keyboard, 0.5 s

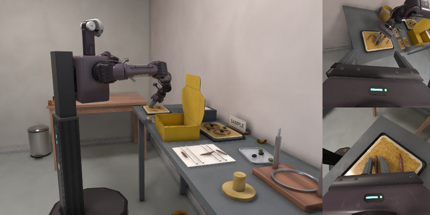R -75 359 1765, -56 75 35, 53 0 85, 21. L -232 162 1863, 73 62 -29, -11 -31 -94, 110. Base. Camera 394, 0 21 98, 100 -1 0

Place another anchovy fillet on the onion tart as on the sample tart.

R> d1 r3 s2
